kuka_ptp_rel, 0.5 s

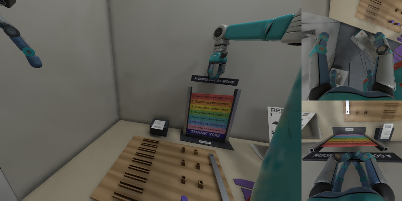R joints 4 94 6 63 92 -101 -7, 303 -732 401, 2 5 -100, 95 -31 1, 6, tips 0 -9 123, 9 0 122, 0 11 123, -11 0 123. L joints 100 27 -66 86 -78 99 -9, 418 6 465, 0 0 -100, 0 -100 0, 126, tips 0 73 123, 73 0 123, 0 -73 123, -73 0 123. Torso joints 595. Base. Head -46 17. Camera 141 -67 455, 66 -68 -30, -72 -70 0

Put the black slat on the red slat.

R: PTP_REL {A1 -0.60, A2 -0.88, A3 0.05, A4 -0.26, A5 -0.23, A6 0.78, A7 -0.46}
R: GRIP(0.0)
R: SET_middle({middle_x -1.0, middle_y 0.0, middle_z 0.0})
R: SET_ring({ring_x -0.7, ring_y -1.0, ring_z 0.2})
